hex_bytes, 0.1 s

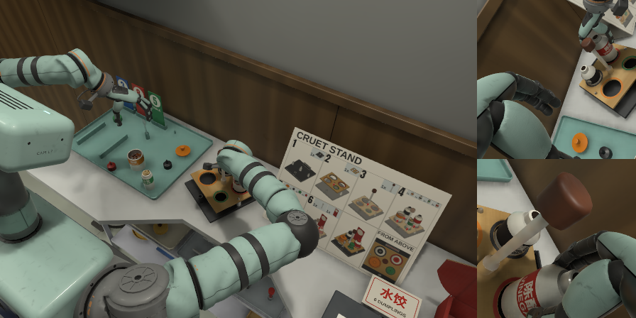R 8 862 727, 2 100 -1, 25 1 97, 41, tips 13 12 104, 18 66 105, 3 66 106. L -285 673 764, 0 100 -1, -94 0 -35, 65, tips 13 -1 105, 18 -78 105, 4 -78 105. Base. Camera 1765, 0 74 68, 100 0 0

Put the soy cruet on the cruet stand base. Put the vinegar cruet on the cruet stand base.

801803825800800800ACF800800800800800800800800800800800800800800800328800800800800800800800800800800800800
